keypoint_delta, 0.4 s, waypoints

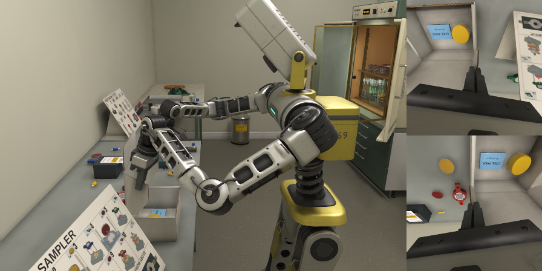R -205 479 1222, -38 92 -9, 24 1 -97, 2. L -207 476 991, -28 96 7, -26 0 -97, 2. Base. Camera 687, 0 30 95, 100 1 0

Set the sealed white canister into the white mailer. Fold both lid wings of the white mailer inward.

R521511465490492528475491536 L533513531466485481451484473 B500500500
